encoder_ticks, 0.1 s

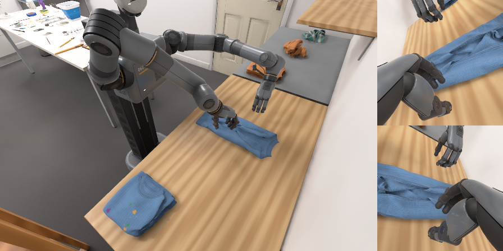R joints 140 46 -138 118 138 -9 -3, 535 -31 129, -1 -1 -100, 59 80 -1, 39, tips 17 19 124, 26 75 125, 6 75 125, -15 75 121. L joints 59 61 -47 83 110 -76 -54, 621 216 91, -1 1 -100, -12 99 1, 37, tips 17 -20 123, 26 -74 125, 6 -74 125, -15 -74 121. Torso joints 563. Camera 719 -583 733, -38 57 -73, 85 53 -3
3636,2577,481,3389,3621,1951,2018,39,17,19,124,26,75,125,6,75,125,-15,75,121,2717,2740,1515,2997,3294,1187,1433,37,17,-20,123,26,-74,125,6,-74,125,-15,-74,121,563

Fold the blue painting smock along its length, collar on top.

3624,2530,472,3336,3632,1957,2060,41,17,18,124,26,76,125,6,76,125,-15,76,121,2728,2724,1504,2985,3263,1222,1492,39,17,-19,123,26,-75,125,6,-74,125,-15,-75,121,563
